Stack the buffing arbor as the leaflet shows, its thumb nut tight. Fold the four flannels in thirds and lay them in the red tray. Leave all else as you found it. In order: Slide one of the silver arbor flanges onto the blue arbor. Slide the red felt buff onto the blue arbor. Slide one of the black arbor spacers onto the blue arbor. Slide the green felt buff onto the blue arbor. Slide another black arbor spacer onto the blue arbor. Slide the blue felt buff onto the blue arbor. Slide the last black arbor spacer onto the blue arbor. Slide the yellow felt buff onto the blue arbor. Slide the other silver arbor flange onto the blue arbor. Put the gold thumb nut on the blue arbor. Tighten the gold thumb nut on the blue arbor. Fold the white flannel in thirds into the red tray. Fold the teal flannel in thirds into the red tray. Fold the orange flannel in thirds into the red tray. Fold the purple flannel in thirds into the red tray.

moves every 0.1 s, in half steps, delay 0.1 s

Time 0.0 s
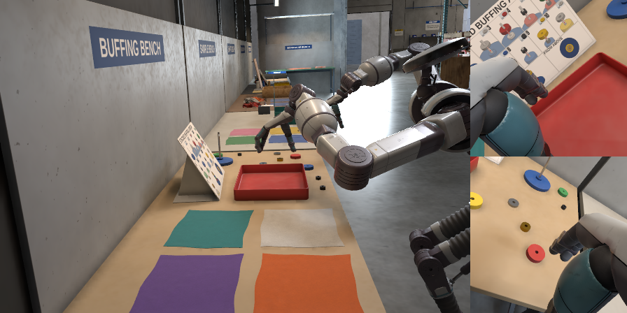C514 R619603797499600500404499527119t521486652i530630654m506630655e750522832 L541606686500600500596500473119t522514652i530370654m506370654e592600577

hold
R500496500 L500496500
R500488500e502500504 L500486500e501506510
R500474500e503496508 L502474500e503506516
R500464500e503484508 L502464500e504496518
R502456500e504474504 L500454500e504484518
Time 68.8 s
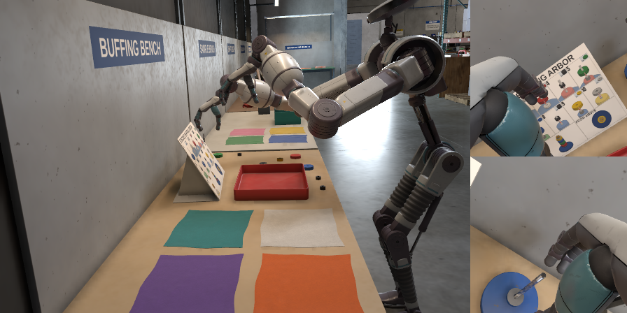C514 R464596795499600500400499509071t521513653i530603655m506603655e594579828 L504556713500600500599500490119t522514652i530370654m506370654e580568631

R607500511e563542564
R607504511e563540560
R607512511e564542554
R605520511498502496500e566540550
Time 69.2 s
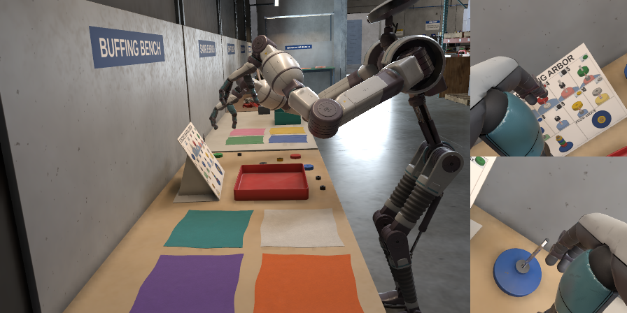C514 R488596798498600501400498509075t521510653i529606655m505606655e610591844 L505556713500600500599500490119t522514652i530370654m506370654e580568631

R603524511
R603528511
R603534511
R601536511
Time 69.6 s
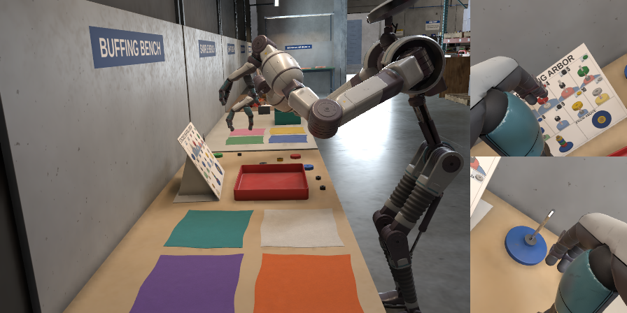C514 R510602800499600500401499510076t521510653i529606655m505606655e626599853 L504556713500600500599500490119t522514652i530370654m506370654e580568631

R601536511
R601538511
R601536511e586514545
R601536511e588508546
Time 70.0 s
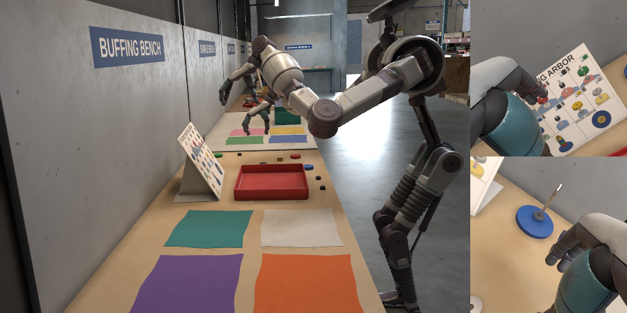C514 R530609802499600500401499510076t521510653i529606655m505606655e644604862 L504556713500600500599500490119t522514652i530370654m506370654e580568631

R601536511e591506544
R601536511e593504540
R601536511e595498540
R599540510e597492538
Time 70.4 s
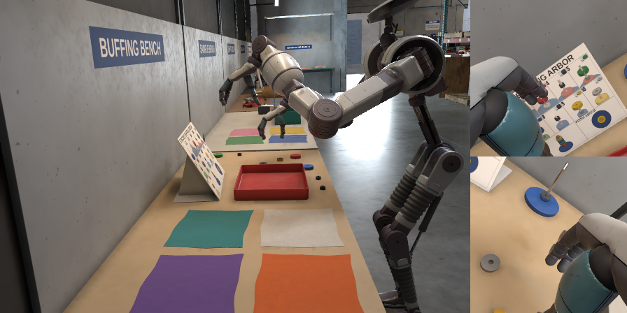C514 R551616804499600500401499510076t521510653i529606655m505606655e663605871 L504556713500600500599500490119t522514652i530370654m506370654e580568631

R595548510e599490535
R588556509e596488530
R572562508e584490523
R554564505e569492514
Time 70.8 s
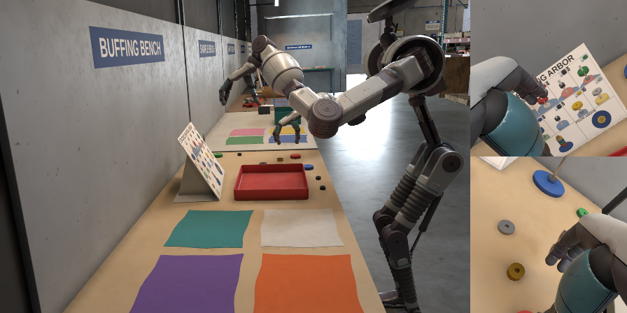C514 R571627806500600500401500510076t521510653i529606655m505606655e683603877 L505556713500600500599500490119t522514652i530370654m506370654e580568631

R534552503
R520540502
R510522501
hold
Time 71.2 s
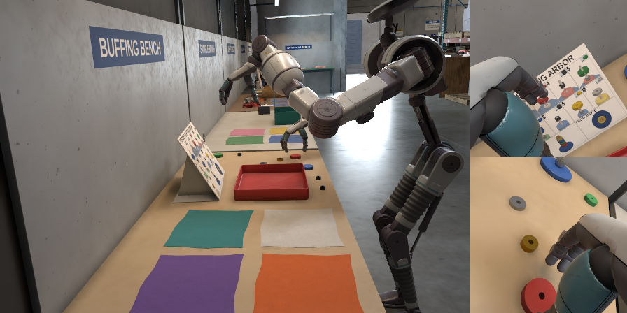C514 R577637806500600500401500510076t521510653i529606655m505606655e691602878 L504556713500600500599500490119t522514652i530370654m506370654e580568631

R500500500
hold
hold
R500504500
R500510502
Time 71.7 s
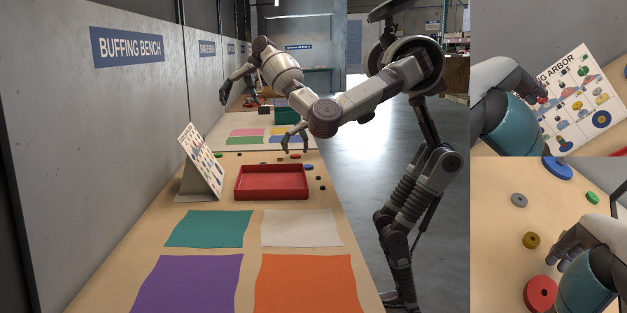C514 R577637806500600500401500510076t521510653i529606655m505606655e691602878 L504556713500600500599500490119t522514652i530370654m506370654e580567631

R500514502
R498512502
R498512502
R498512502
